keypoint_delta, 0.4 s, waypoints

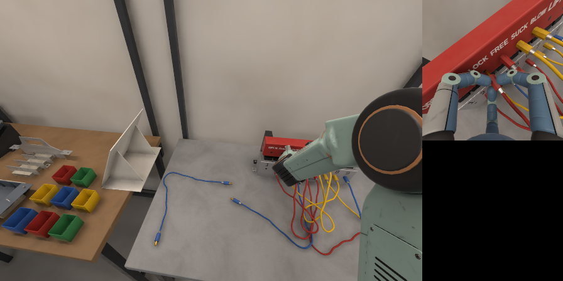R 349 539 498, 47 56 69, 31 62 -72, 13, tips 0 -12 131, 13 8 132, -15 7 132. Base. Camera 1565, 0 66 75, 100 0 0

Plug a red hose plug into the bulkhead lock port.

R501501505504508492496492510t500500501i486496491m514498491
